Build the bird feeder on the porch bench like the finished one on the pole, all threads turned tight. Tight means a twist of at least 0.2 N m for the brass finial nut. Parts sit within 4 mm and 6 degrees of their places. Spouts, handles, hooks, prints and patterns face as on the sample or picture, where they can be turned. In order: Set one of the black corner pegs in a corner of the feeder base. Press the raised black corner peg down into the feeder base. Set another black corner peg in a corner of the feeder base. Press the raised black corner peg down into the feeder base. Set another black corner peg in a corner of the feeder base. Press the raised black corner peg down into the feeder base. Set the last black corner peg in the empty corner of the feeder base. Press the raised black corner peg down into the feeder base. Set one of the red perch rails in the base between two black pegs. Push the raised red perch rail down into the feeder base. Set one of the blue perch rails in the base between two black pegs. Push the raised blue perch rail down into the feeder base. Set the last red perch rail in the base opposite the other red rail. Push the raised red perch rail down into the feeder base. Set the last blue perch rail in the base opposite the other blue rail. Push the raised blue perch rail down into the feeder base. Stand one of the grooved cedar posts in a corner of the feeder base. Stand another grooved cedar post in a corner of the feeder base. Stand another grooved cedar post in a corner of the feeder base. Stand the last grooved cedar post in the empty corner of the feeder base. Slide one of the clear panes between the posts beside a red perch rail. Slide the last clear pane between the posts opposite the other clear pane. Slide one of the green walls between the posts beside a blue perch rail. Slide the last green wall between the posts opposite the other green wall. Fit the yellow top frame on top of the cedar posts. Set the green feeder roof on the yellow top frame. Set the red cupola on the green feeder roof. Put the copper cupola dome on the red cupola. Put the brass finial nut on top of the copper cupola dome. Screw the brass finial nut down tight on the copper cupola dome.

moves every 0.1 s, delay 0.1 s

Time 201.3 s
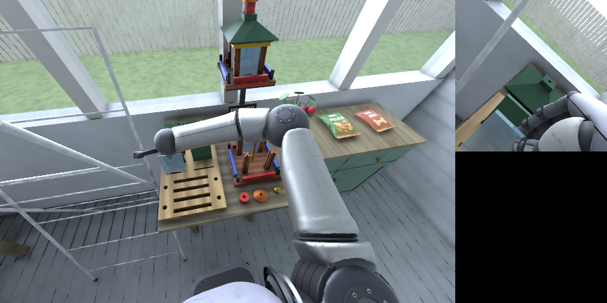C551 R446622344483599497481500598000t513533605i520544605m505544606r492534550e531558313 E485551

R547459493
R552461492500500500500t506538475i497482490r500501498e556482487
R554463492e558488484
R555466492501500500500e558492480
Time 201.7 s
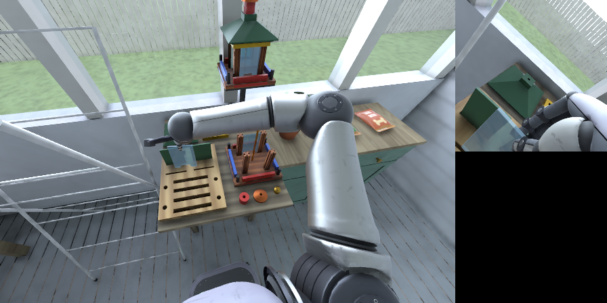C551 R461607343483598497481500598000t513533604i518545605m505544606r492534549e547549310 E485551

R556468492e557497477
R557471491t504537476i497480489r500501499
R559473491
R559475492501500500500
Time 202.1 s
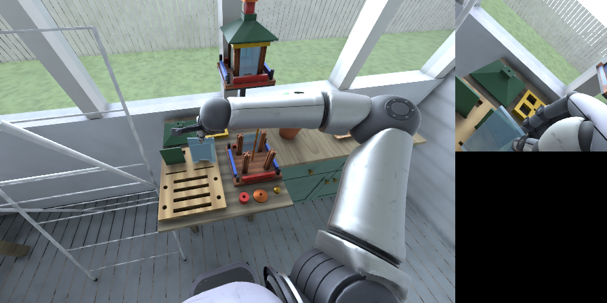C551 R481596340482598498481498598000t514534604i519546605m505543605r492535547e568547302 E485551

R560478493
R561480494
R562483497
R561486500
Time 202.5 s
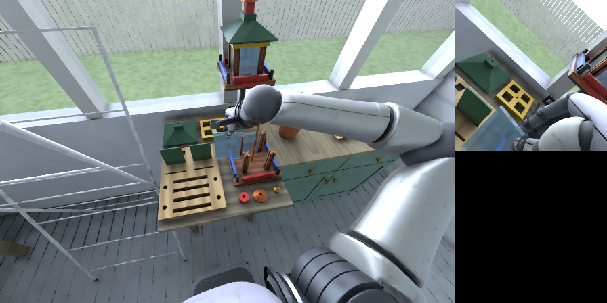C551 R503588338482598499481497598000t514534604i519546605m505543605r492536547e587552289 E485551

R557493508500500499500
R550500517t503537477m498479486
R536510524
R522517527
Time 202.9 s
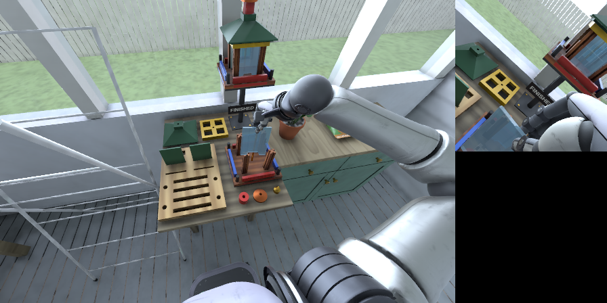C551 R524585340482598499480497598000t514534604i519546605m505543605r492536547e597562278 E485551

R510519520
R503516511
R500510504
hold
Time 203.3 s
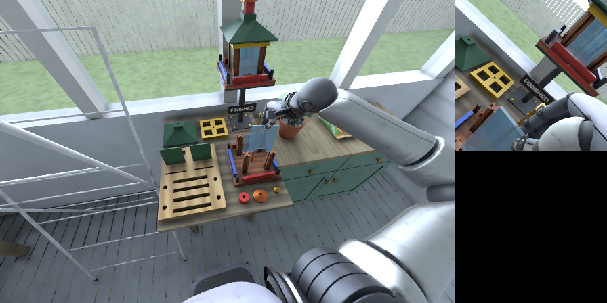C551 R530591348483598499480498598000t514534604i519546605m505543606r492536547e598564277 E485551

hold
hold
Rt502537477i497481490
hold
hold
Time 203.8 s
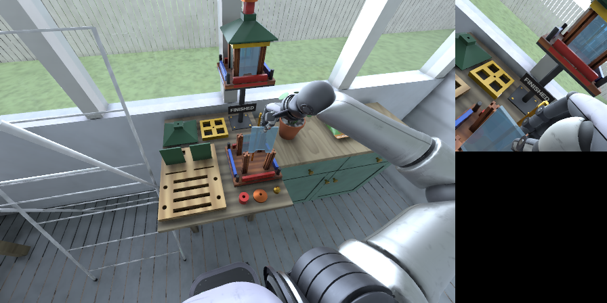C551 R530592348483598499481497598000t514533604i519546605m505543606r492536547e598565277 E485551

R498499500
hold
hold
hold
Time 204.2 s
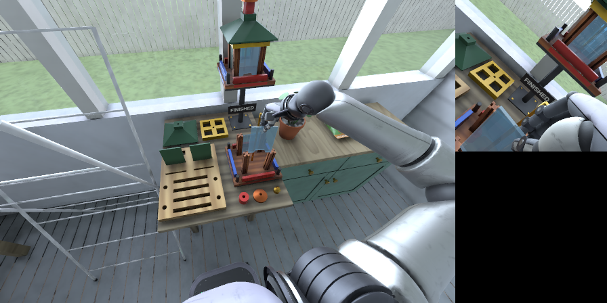C551 R530592348483598499481497598000t514533604i519546605m505543606r492536547e598564277 E485551

R499499499501499500500
R499499499502497500500
R500499499503494500500
R500499499503492500500
R499499499503491500500t501536477i496482490m498479484
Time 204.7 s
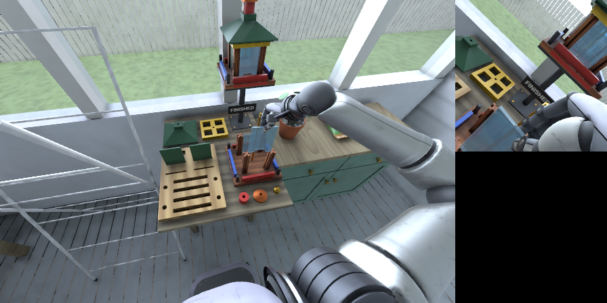C551 R530592348483598501476495597000t514533604i519546605m505543606r492536547e599565277 E485551

R499500499503491499500
R499500499503493499500
R499500499502495500500t501537477i495483491m498479485
R499499499501497500500
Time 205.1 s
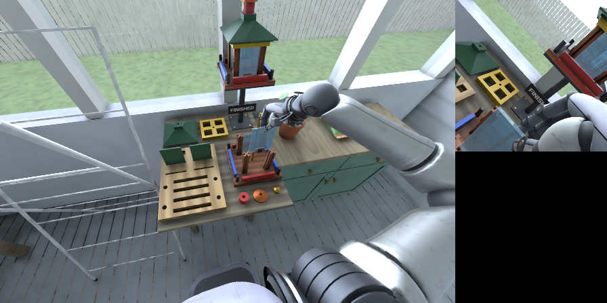C551 R530592348483599503467492594000t513533604i521545605m505543605r492536547e599566275 E485551

hold
Ri495485492
hold
hold
